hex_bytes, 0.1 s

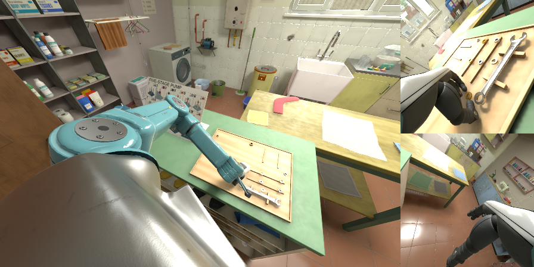R 536 317 -240, 0 100 0, 92 0 39, 96, tips 15 -12 123, 21 106 124, 4 106 125. L 185 595 297, 0 100 0, -71 0 -70, 14, tips 17 -26 106, 17 -68 108, 6 -43 74. Base. Head 53 45. Camera 1459, 0 70 71, 100 0 0

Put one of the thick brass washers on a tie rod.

800800800800800800000800800800800800800800800800800800800800800800E328117BB80181183D800800800800800800800800800
